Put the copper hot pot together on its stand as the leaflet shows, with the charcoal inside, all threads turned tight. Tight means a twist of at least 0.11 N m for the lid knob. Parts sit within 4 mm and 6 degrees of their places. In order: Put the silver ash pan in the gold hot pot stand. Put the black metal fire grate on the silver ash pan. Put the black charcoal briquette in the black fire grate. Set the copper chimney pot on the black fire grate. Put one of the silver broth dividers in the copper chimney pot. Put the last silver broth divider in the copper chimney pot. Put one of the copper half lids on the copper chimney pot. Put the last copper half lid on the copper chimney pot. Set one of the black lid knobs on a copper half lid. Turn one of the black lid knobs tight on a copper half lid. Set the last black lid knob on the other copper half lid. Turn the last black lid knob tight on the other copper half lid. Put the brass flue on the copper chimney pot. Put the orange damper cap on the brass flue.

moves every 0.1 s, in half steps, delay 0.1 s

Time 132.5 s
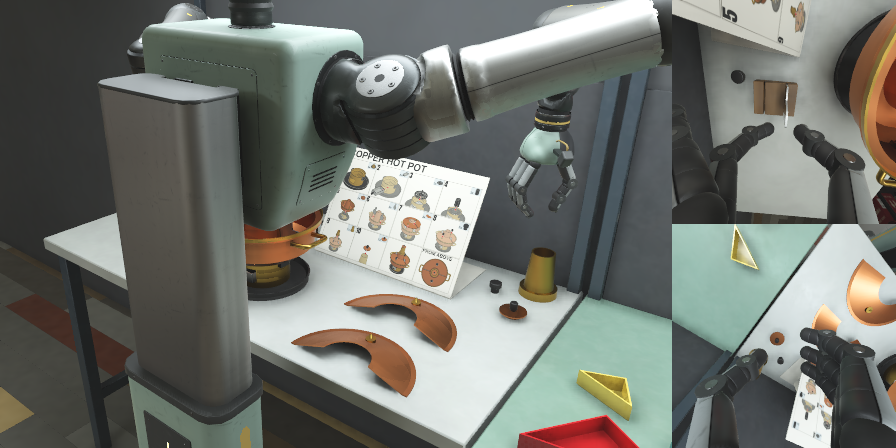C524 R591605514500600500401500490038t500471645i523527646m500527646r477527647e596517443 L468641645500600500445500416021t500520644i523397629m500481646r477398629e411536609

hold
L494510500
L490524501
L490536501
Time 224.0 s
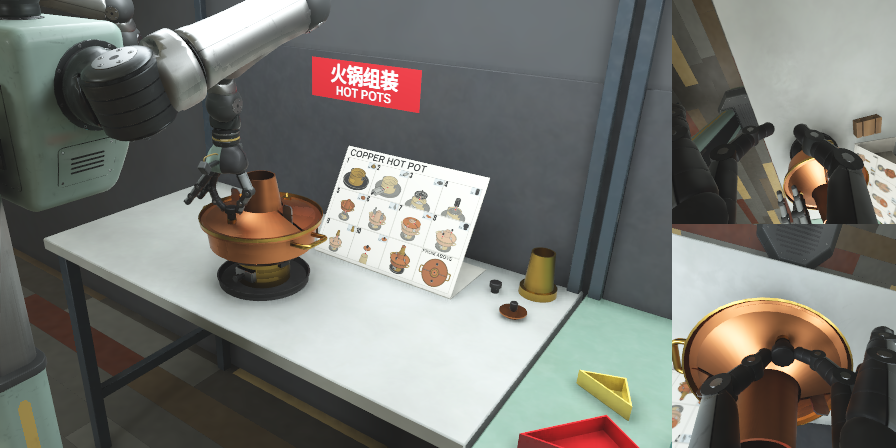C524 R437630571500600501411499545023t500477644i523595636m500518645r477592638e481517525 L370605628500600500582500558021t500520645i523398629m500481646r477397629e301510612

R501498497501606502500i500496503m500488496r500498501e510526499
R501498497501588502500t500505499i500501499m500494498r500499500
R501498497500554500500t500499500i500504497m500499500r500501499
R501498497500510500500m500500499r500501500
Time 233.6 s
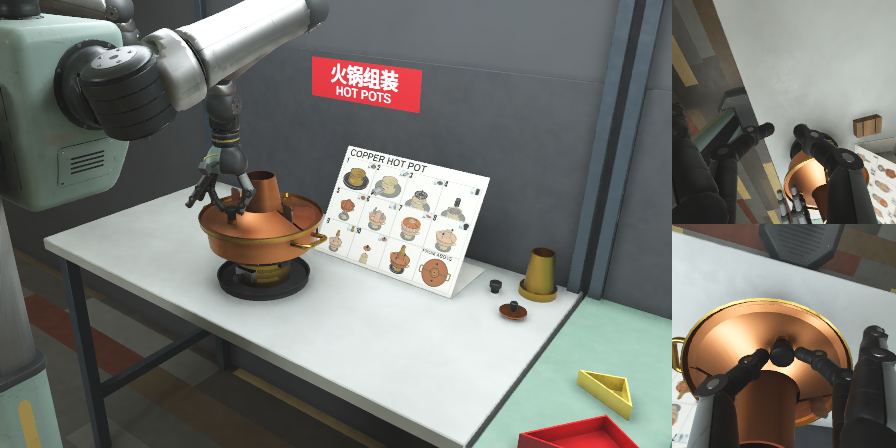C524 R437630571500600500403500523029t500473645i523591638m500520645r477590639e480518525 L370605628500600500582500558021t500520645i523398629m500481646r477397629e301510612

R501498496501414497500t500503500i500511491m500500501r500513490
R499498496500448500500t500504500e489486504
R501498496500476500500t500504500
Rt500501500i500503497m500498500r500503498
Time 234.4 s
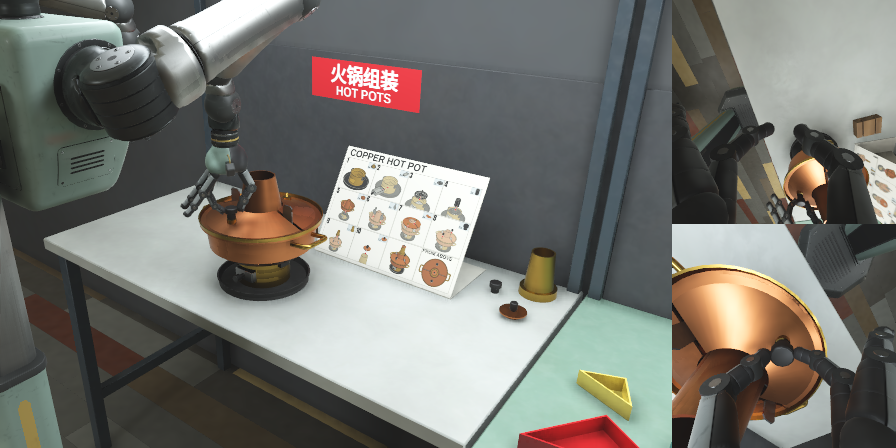C524 R437630571500600500405501468023t500477644i523595636m500518646r477596635e477513526 L370605628500600500582500558021t500520645i523398629m500481646r477397629e302510612

R501500497498538501500i500496502m500488496r500497502
R501500497499568503500t500509498i500497502r500499501
R499498498501592502500t500508498i500497502m500489497e514524497
R499498498500606500500i500494503
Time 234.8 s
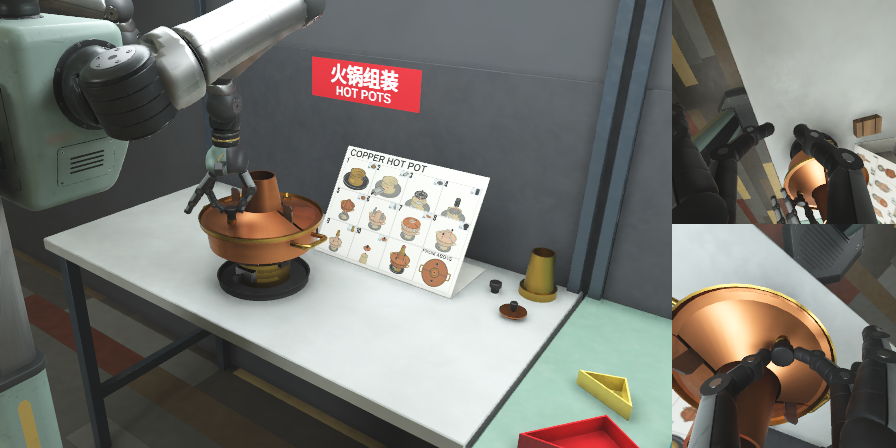C524 R437630571500600500400500505023t500477644i523590639m500518646r477588641e479515526 L370605628500600500582500558021t500520645i523398629m500481646r477397629e301510612

R501500497500610500500t500507498i500496502m500490497r500501499e513528500
R502500499500612500500t500506498i500497502m500491497
R501498497500608500500t500505499i500496502m500492498e509528501
R501500497500588500500t500503500i500497501m500496499
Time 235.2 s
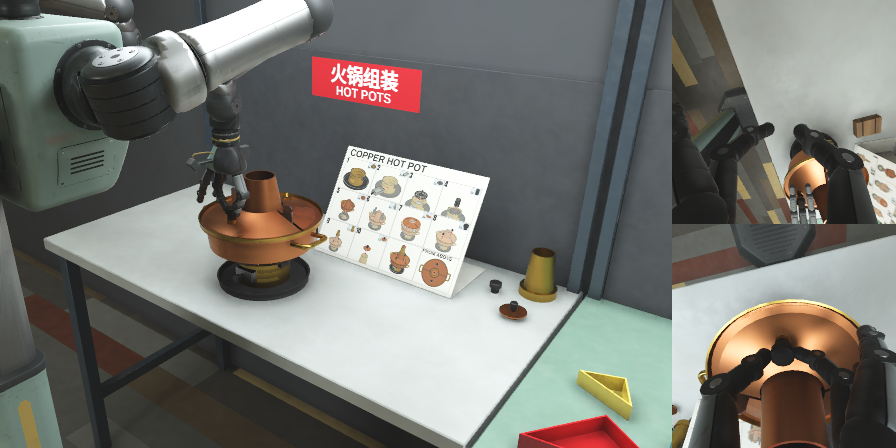C524 R437630571500600500437500578024t500477644i523586642m500518646r477588640e482521525 L370605628500600500582500558021t500520645i523398629m500481646r477397629e301510612

R501500497500552500500t500501500i500500499m500499500
R501500496500510500500t500499500m500501500
R501500496500468500500i500503499e494490502
R499500496500434500500t500499500m500501500
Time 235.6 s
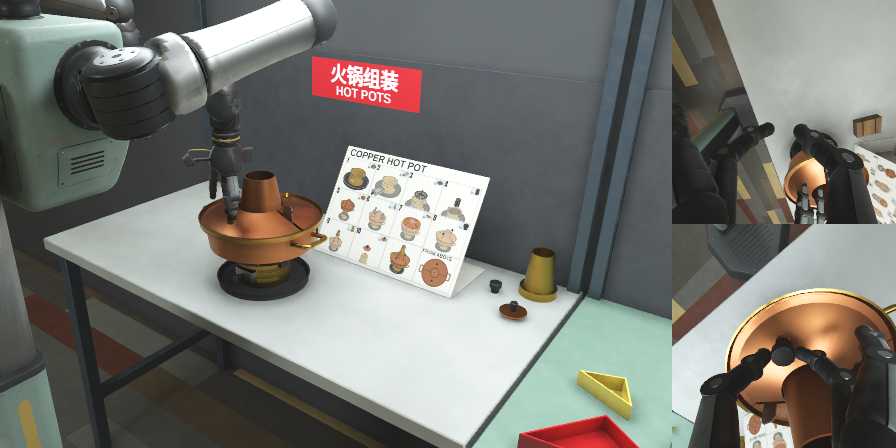C524 R437630571500600500460500592026t500476645i523584642m500520647r477589640e483524525 L370605628500600500582500558021t500520645i523398629m500481646r477397629e301511612

R499498496500408500500t500498500
R501498496500394500500t500497500m500502500e488472502
R499498496500388500500m500502499
R499498496502390499500i500501499
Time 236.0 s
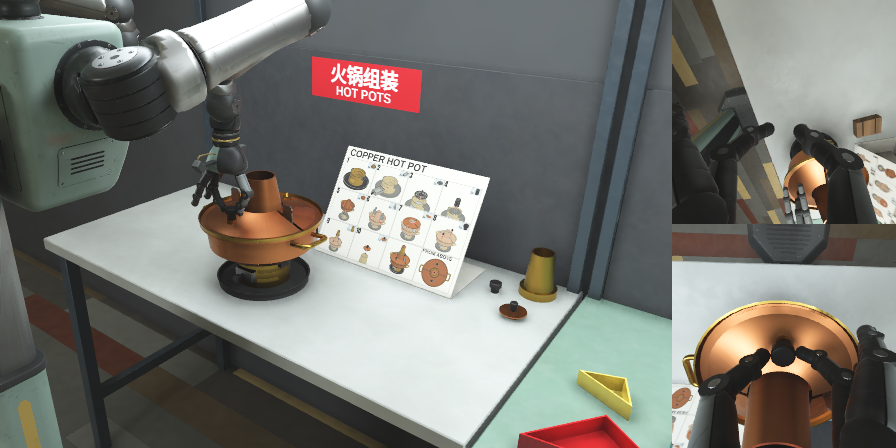C524 R437630571500600499410500543030t500474645i523586642m500521647r477589640e481519525 L370605628500600500582500558021t500520645i523398629m500481646r477397629e301511612

R501500496503390501500t500500499i500507496m500503500r500505496e482478504
R501498496500412500500t500504500i500517487m500498501r500514489
R501498496500448500500t500505500r500513490
R501498497500492500500m500497500
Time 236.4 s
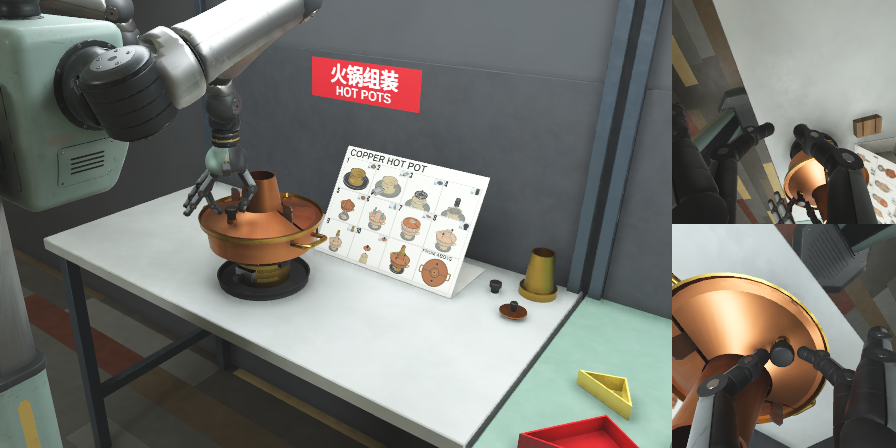C524 R437630571500600500404500474030t500474645i523596635m500522647r477597634e478514526 L370605628500600500582500558021t500520645i523398629m500481646r477397629e301511612

R499498498500532500500t500501500i500505495m500497499r500502498
R499500498500566500500t500504498i500503498m500492497r500498501
R501500497500592500500t500506498i500498501m500490497r500494505e513522500
R499498498500606500500t500506498i500495504m500490497r500494505
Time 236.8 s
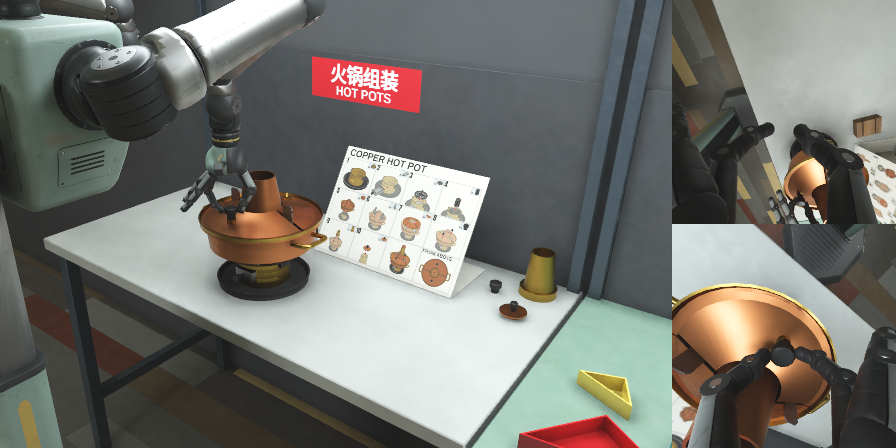C524 R437630571500600500400500505025t500477644i523599633m500519646r477600631e479516526 L370605628500600500582500558021t500520645i523398629m500481646r477397629e301511612

R502498499500610500500t500507498i500494505m500489496r500494505
R502498499500610500500i500493505r500494505e514526497
R501498497500608500500t500509498m500488496r500493505
R501498496500586500500t500504499i500499500m500494498r500498501
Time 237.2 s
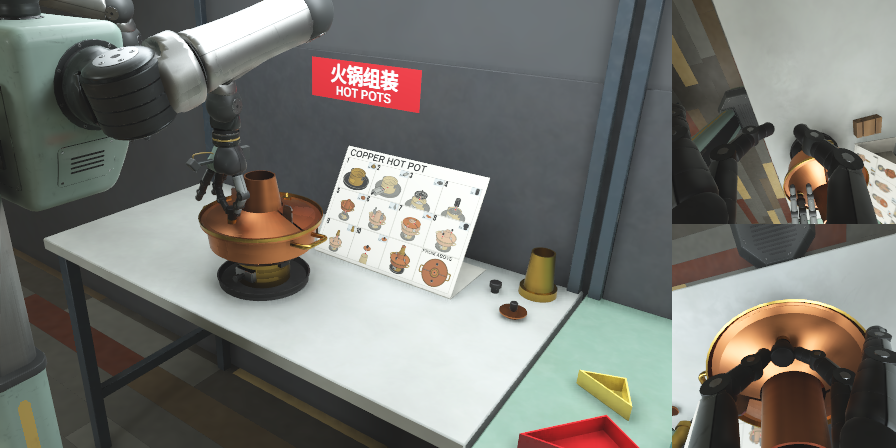C524 R437630571500600499437500578024t500477644i523591639m500518646r477594636e482521525 L370605628500600500582500558021t500520645i523398629m500481646r477397629e301510612

R501498497500550500500t500499500i500504497m500500501r500503497e506508498
R501498497500510500500m500501500
R499498496502468499500t500499500
R499498496502434499500t500499500m500501499r500502499
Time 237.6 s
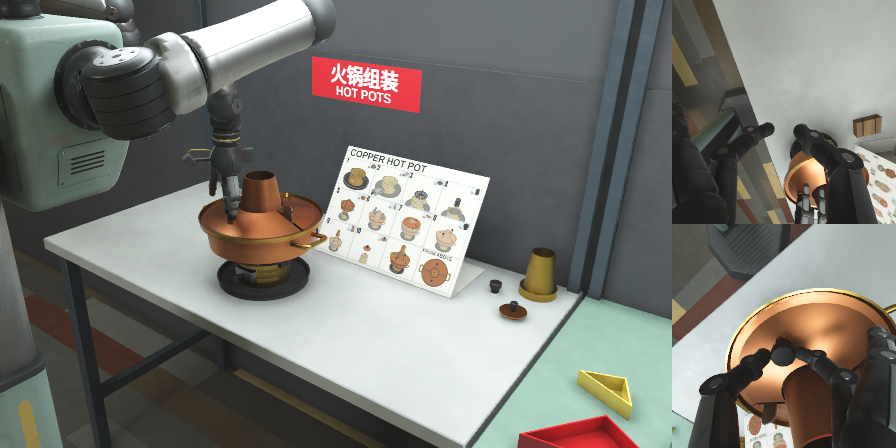C524 R437630571500600500460500592027t500476645i523593637m500520646r477595635e483523525 L370605628500600500582500558021t500520645i523398629m500481646r477397629e301511612

R499500496500408500500t500498500e489478504
R501500496500394500500t500497500m500502500
R501498496500390500500t500498500i500501500
R499498496500390500500i500503498m500503501r500502499e482474504
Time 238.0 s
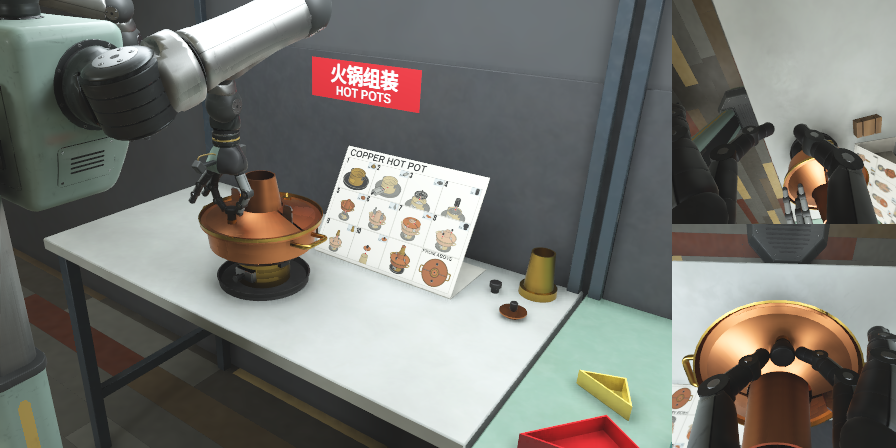C524 R437630571500600500410500543030t500474645i523594636m500521646r477596635e481519525 L370605628500600500582500558021t500520645i523398629m500481646r477397629e301510612

R501498496502392499500t500501500i500505496r500504497
R501498496502414499500t500503500i500507494m500498500r500506495
R501498496500448500500t500504500m500497500
R501500496500490500500t500502500m500499500
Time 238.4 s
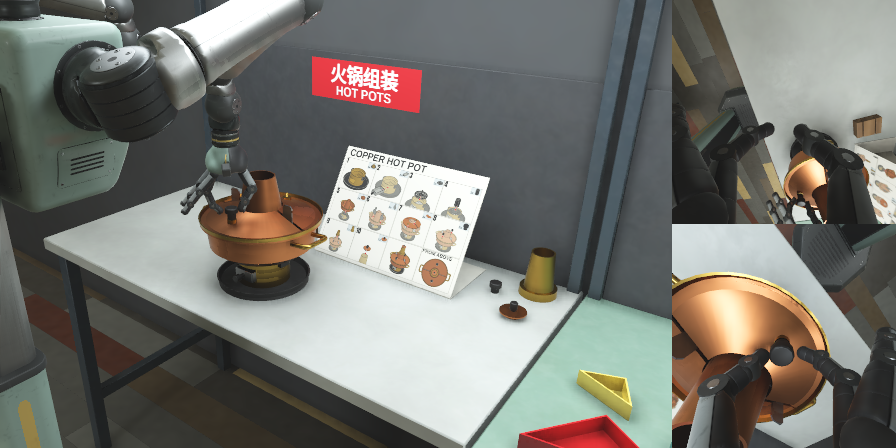C524 R437630571500600500404500474030t500474645i523600632m500522646r477601631e478514526 L370605628500600500582500558021t500520645i523398629m500481646r477397629e301511612

R499500498500532500500t500503499i500501499m500495498r500500499e501502502
R499498498500566500500t500508498i500496503m500488496r500497503
R499498498500592500500t500513496i500494505m500481493r500494505
R501498497501606502500t500513495i500494505m500482493r500494505
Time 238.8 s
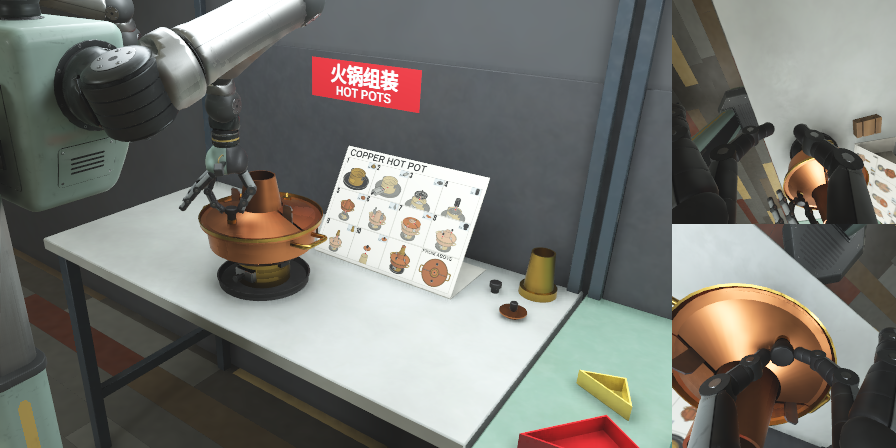C524 R437630571500600500400500505024t500476644i523600632m500518645r477601631e478515526 L370605628500600500582500558021t500520645i523398629m500481646r477397629e301511612

R501498497501610502500t500514495i500494505m500482493r500494505e514526497
R501498497500610500500t500512496i500493505m500484494r500494505
R501498497498610501500t500511497i500493505m500485495r500493505
R501498497498586501500t500506499i500499501m500492498r500498501e510520499
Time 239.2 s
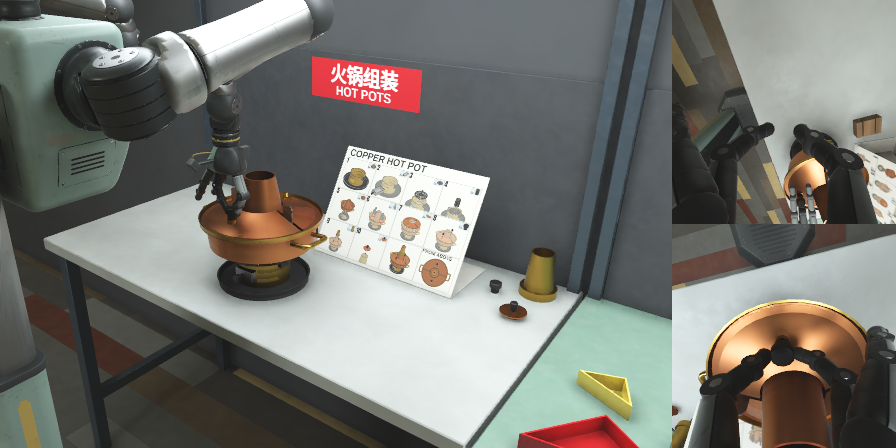C524 R437630571500600500437500577023t500477644i523592638m500517645r477593637e482521525 L370605628500600500582500558021t500520645i523398629m500481646r477397629e301511612

R501498497500552500500t500501500i500504497m500499500r500504497
R499498498502508499500t500499500m500500499
R499498498502468499500i500503498m500501499
R499500496500434500500t500499499i500504497
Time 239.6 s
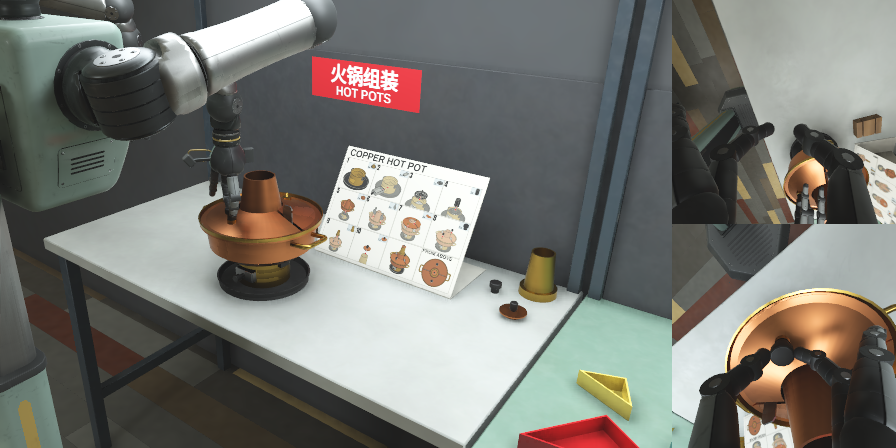C524 R437630571500600500460500592026t500475645i523592638m500519645r477596635e483524525 L370605628500600500582500558021t500520645i523398629m500481646r477397629e301511612

R499500496500408500500m500501500e487478505
R501500496500396500500t500499499m500501500
R501498496500390500500
R499498496502388499500t500499500e482472504
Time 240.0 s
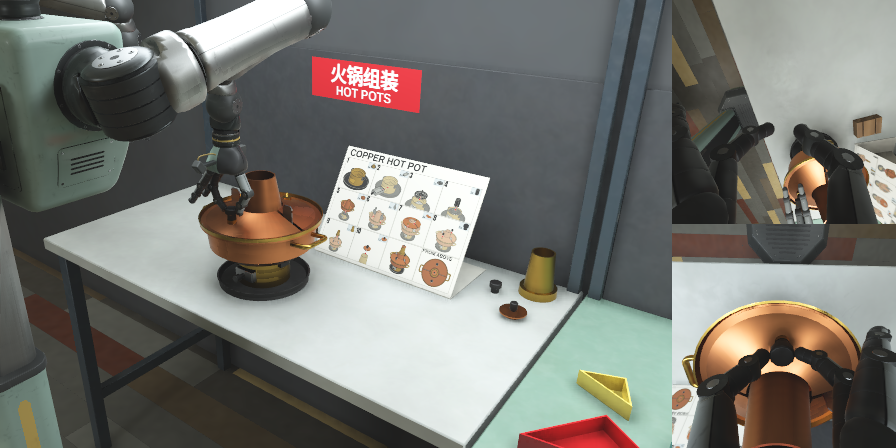C524 R437630571500600499410500543028t500474644i523594636m500520645r477596635e481520525 L370605628500600500582500558021t500520645i523398629m500481646r477397629e301511612

R501498496502392499500
R501498496500412500500t500502501i500508493m500500501r500506494
R499498496500446500500t500503501
R501498497500476500500
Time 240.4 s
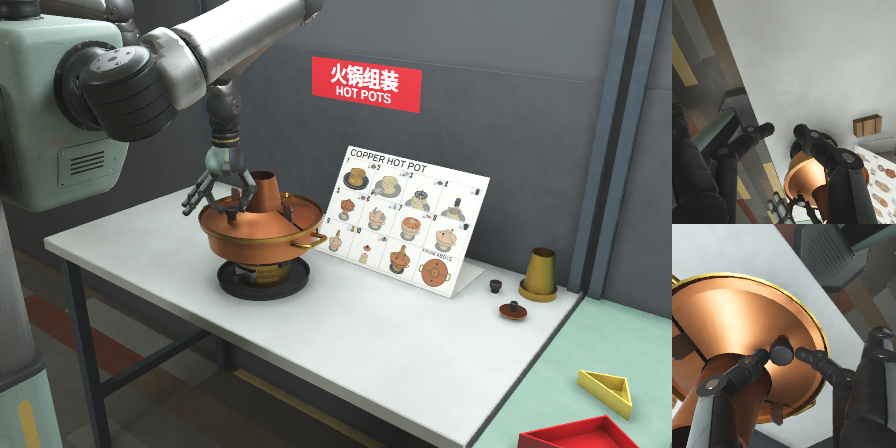C524 R437630571500600500404500474029t500474644i523597634m500520646r477598633e478514526 L370605628500600500582500558021t500520645i523398629m500481646r477397629e301511612

Rt500501500
Rt500504499i500503498m500493498r500499501
Rt500509497i500499501m500485495r500497503
Rt500512496i500495504m500482493r500495504
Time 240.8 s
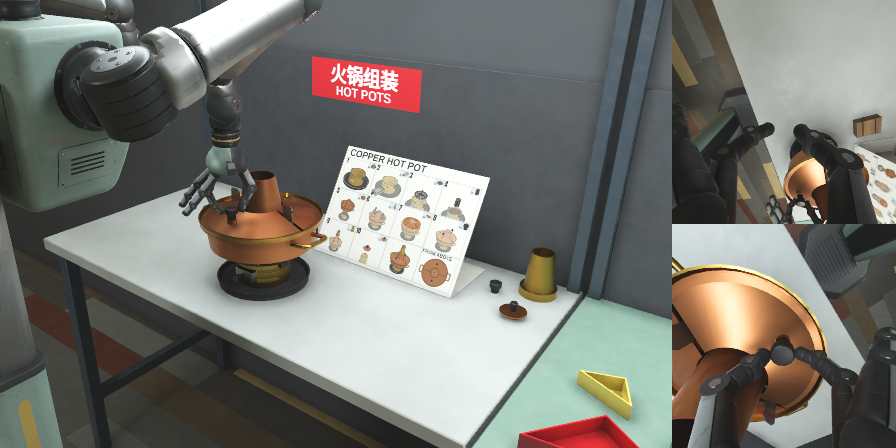C524 R437630571500600499405500467025t500476645i523600632m500519646r477601630e478514526 L370605628500600500582500558021t500520645i523398629m500481646r477397629e301511612

R501498496502514499500t500511496i500493505m500485494r500494505
R501498496502540499500t500512497i500493505m500485495r500494505e504506501
R501498497500568500500t500511497i500493505m500486496r500493505
R501498497501592502500t500510497i500493504m500487496r500493504
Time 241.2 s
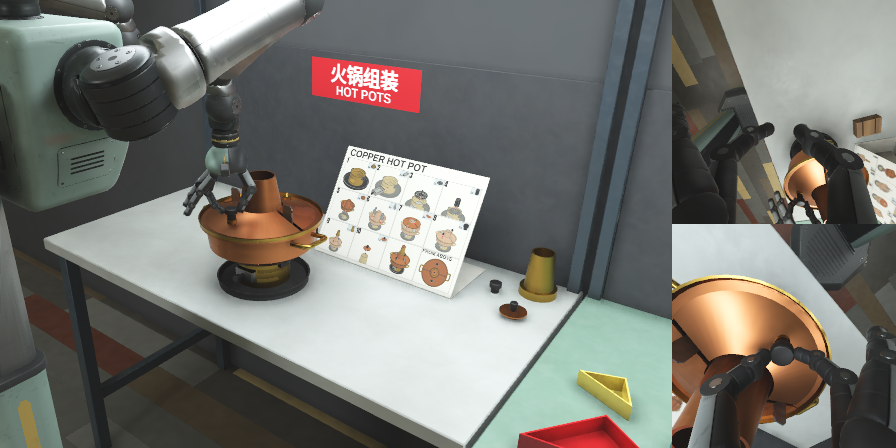C524 R437630571500600500401500488023t500477644i523592637m500518646r477595635e478514526 L370605628500600500582500558021t500520645i523398629m500481646r477397629e301510612

R499500498501606502500t500508498i500493504m500488496r500493504e514526497
R502500499500610500500t500507498i500495503m500490497r500493504
R501498497500610500500t500505498i500494503m500492497r500494503
R501498497500606500500t500505499m500493498r500495503e509526501
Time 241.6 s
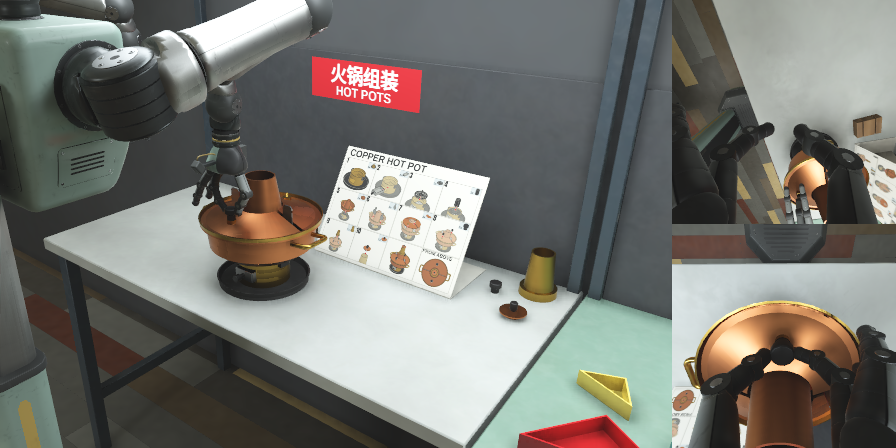C524 R437630571500600500422500563023t500477645i523585642m500518646r477586640e481520525 L370605628500600500582500558021t500520645i523398629m500481646r477397629e301511612

R501500497500588500500t500503499i500499500m500496499r500499500
R501500497500552500500t500501500i500504498m500499500r500503498
R499498498501510502500t500499500i500504498m500501500r500504498
R499500496500468500500
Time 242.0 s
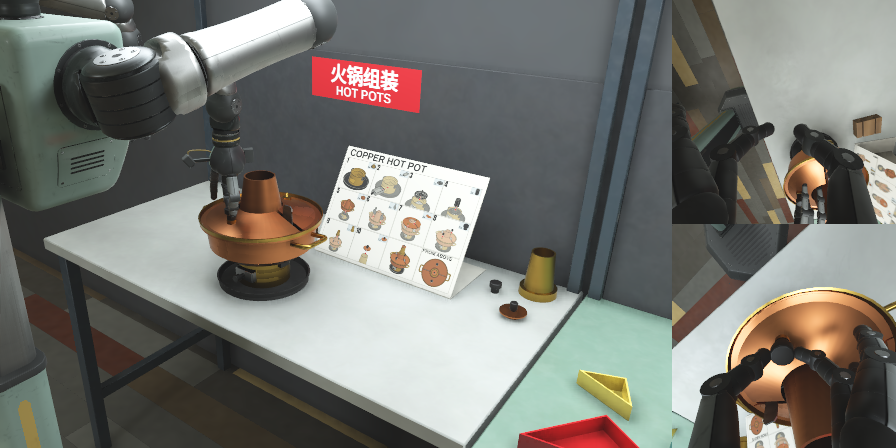C524 R437630571500600500465500594025t500476645i523584642m500519646r477585641e484524525 L370605628500600500582500558021t500520645i523398629m500481646r477397629e301510612

R499500496500434500500t500499500m500501500e489482504
R499498496500408500500m500501500
R501498496502394499500t500497500m500503500
R501498496502388499500m500502500e483476506
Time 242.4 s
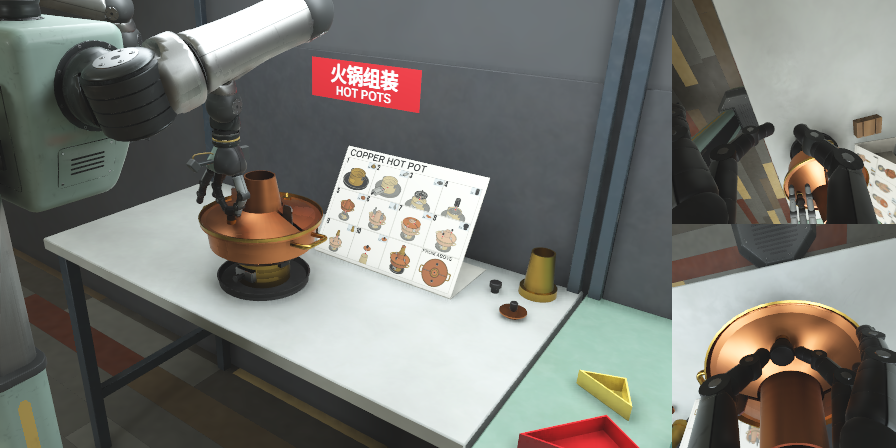C524 R437630571500600500420500561028t500475645i523585642m500520646r477587640e482521525 L370605628500600500582500558021t500520645i523398629m500481646r477397629e301511612

R501498496501392497500i500503498m500503500r500503499
R501498496502392499500t500500499i500510493m500503500r500509495e480472505
R501500496500412500500t500504500i500517488m500498500r500514490
R499498496500446500500t500505500r500511491
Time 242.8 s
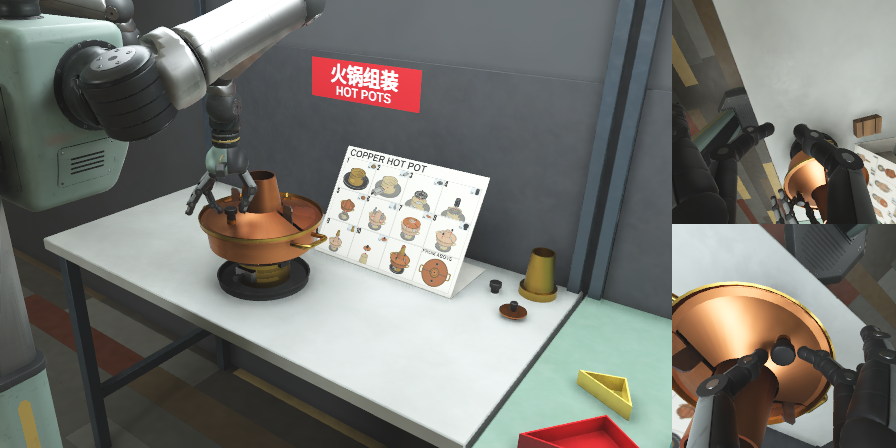C524 R437630571500600501401500484033t500473645i523591638m500524646r477594636e479515525 L370605628500600500582500558021t500520645i523398629m500481646r477397629e301511612

R499498496500492500500
R501500497500532500500t500502500m500497500r500503497
R501500497500566500500t500505498i500499501m500491497r500501499
R501498497500594500500t500509497i500495504m500485495r500497502e513522500
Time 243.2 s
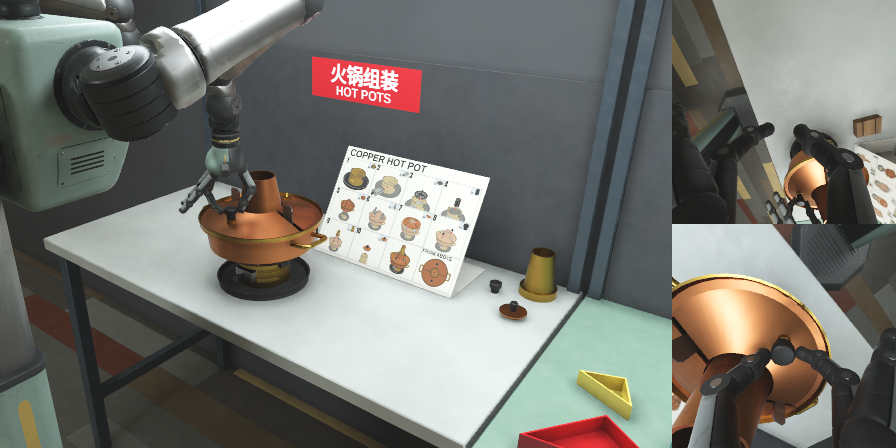C524 R437630571500600500401500487026t500476645i523602630m500520646r477599632e478514526 L370605628500600500582500558021t500520645i523398629m500481646r477397629e301511612

R500498500501608502500i500492506m500487495r500495504
R500498500501608502500t500509498i500493505m500487496r500494504e514526497
R501498497500610500500i500494505m500489497r500496503
R501498497500610500500t500508498i500493504m500490497
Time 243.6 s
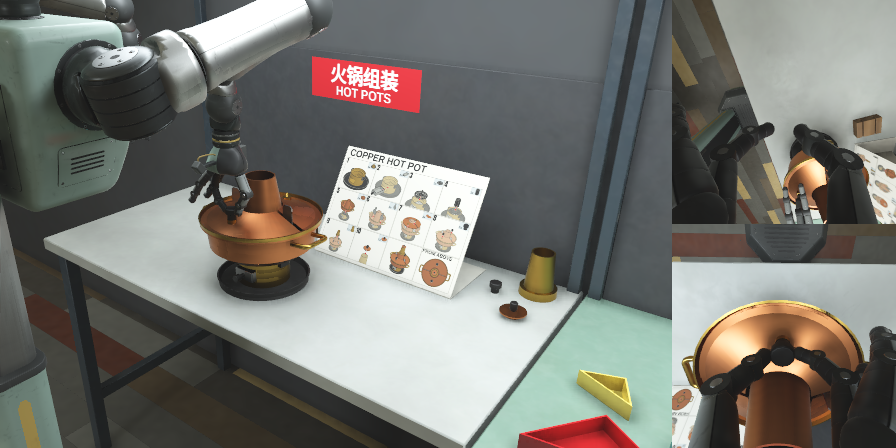C524 R437630571500600500422500562023t500477645i523594636m500518646r477590639e482520525 L370605628500600500582500558021t500520645i523398629m500481646r477397629e301511612

R501498497501590502500t500504499i500497502m500494498e508522499
R499498496501552502500t500499500i500503498m500499500r500503498
R499498496500510500500m500500499
R499498496500468500500t500499500
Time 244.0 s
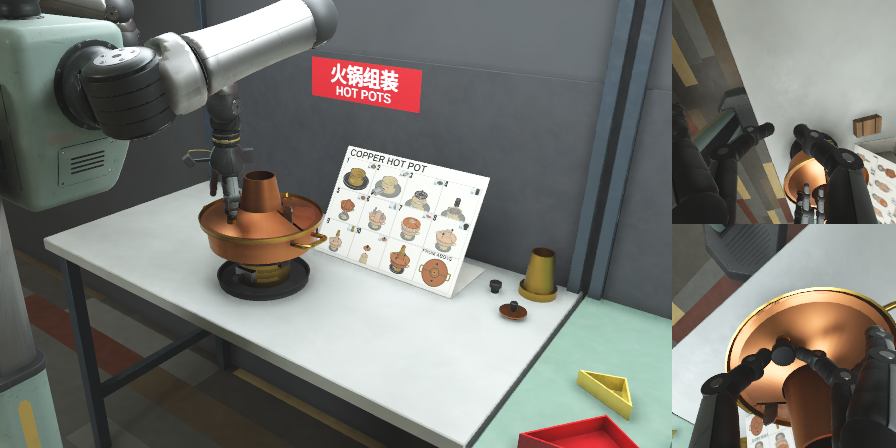C524 R437630571500600501465499594026t500477645i523593637m500520647r477591639e484524524 L370605628500600500582500558021t500520645i523398629m500481646r477397629e301511612

R499498496500434500500t500498499i500501499m500500499
R501498496500406500500t500498500m500501500e485476505
R501500496501394497500t500497500m500502500
R501498496501390497500t500498500
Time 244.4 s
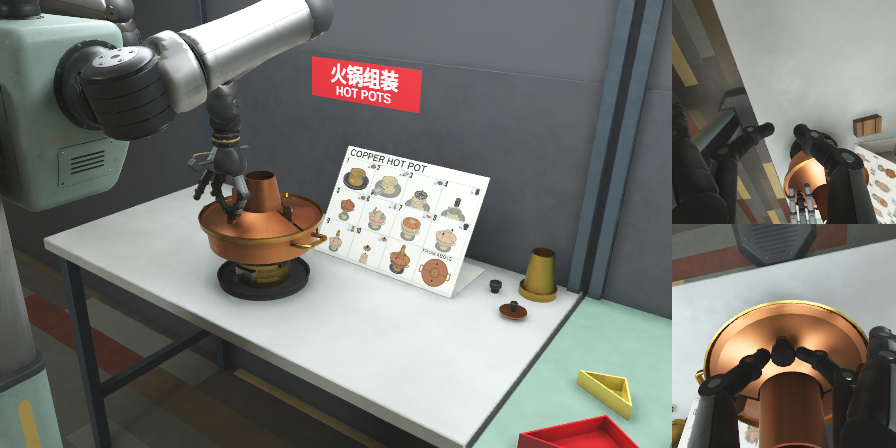C524 R437630571500600500421500561028t500475645i523595636m500521646r477592638e482521525 L370605628500600500582500558021t500520645i523398629m500481646r477397629e301511612

R500498494500390500500t500499500i500501499m500502500r500502499e484476504
R501498496500392500500i500504497m500503500r500506495
R501498497502412499500t500503500i500507494m500498500r500511491
R499500496500448500500t500504500
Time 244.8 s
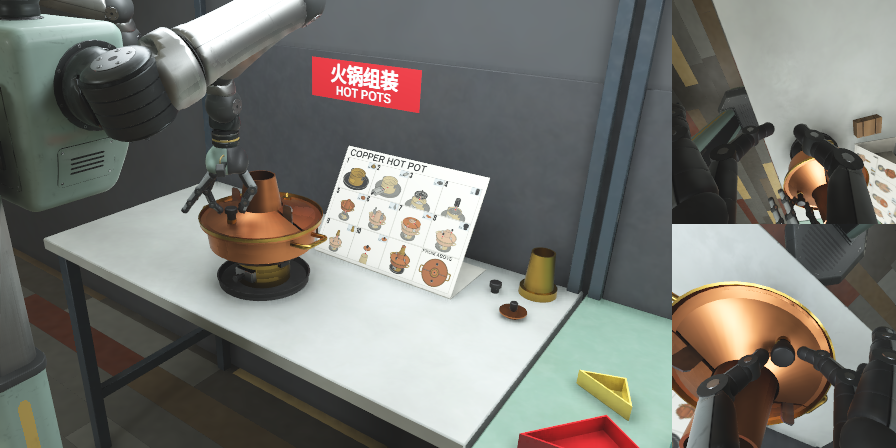C524 R437630571500600500401500484032t500474645i523598633m500523646r477593637e479515526 L370605628500600500582500558021t500520645i523398629m500481646r477397629e301511612

R501500496500490500500t500504500
R501498497500532500500i500501499m500497499r500503497e503504501
R499498498500566500500t500507498i500496504m500490497r500498502
R499498498500592500500t500512496i500494505m500482494r500494505
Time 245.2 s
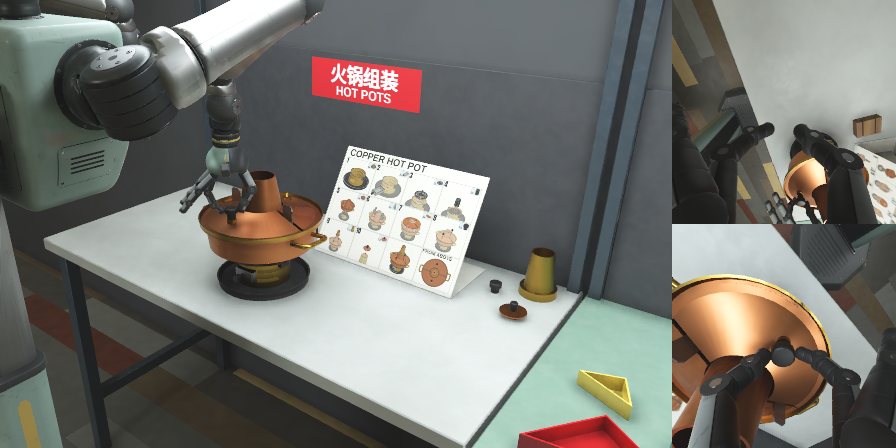C524 R437630571500600500401500488026t500476645i523602630m500520646r477602630e478514526 L370605628500600500582500558021t500520645i523398629m500481646r477397629e302510612

R499500498501608502500t500512496i500494505m500483494r500494505e516528496
R501498497501612502500t500514496i500494505m500483494r500494505
R501498497500612500500t500512496i500494505m500485495r500494505
R501498497500608500500t500510497i500493505m500486496r500493505e509526501
